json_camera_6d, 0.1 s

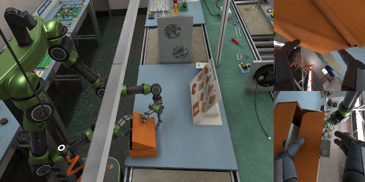R -40 208 1503, 78 -32 53, 1 -85 -53, 81, tips 0 -50 145, 12 48 147, -12 48 147. L 91 219 1559, -39 90 -21, 75 44 50, 100, tips 0 59 146, 12 -58 146, -12 -59 147. Base. Camera 1342, -11 -72 -69
{"right": {"position": [-0.040, 0.208, 1.503], "rotation": [-0.620, -0.422, 0.662, 0.008, -0.847, -0.532], "gripper": 0.081, "thumb": [0.000, -0.050, 0.145], "index": [0.012, 0.048, 0.147], "middle": [-0.012, 0.048, 0.147]}, "left": {"position": [0.091, 0.219, 1.559], "rotation": [-0.535, -0.042, 0.844, 0.748, 0.442, 0.496], "gripper": 0.100, "thumb": [0.000, 0.059, 0.146], "index": [0.012, -0.058, 0.146], "middle": [-0.012, -0.059, 0.147]}, "base": [0.000, 0.000, 0.000]}

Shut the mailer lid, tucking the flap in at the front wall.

{"right": {"position": [-0.045, 0.220, 1.514], "rotation": [-0.619, -0.420, 0.663, 0.004, -0.846, -0.533], "gripper": 0.082, "thumb": [0.000, -0.050, 0.145], "index": [0.012, 0.048, 0.147], "middle": [-0.012, 0.048, 0.147]}, "left": {"position": [0.085, 0.223, 1.562], "rotation": [-0.456, -0.015, 0.890, 0.821, 0.379, 0.427], "gripper": 0.100, "thumb": [0.000, 0.059, 0.145], "index": [0.012, -0.058, 0.146], "middle": [-0.012, -0.058, 0.147]}, "base": [0.000, 0.000, 0.000]}
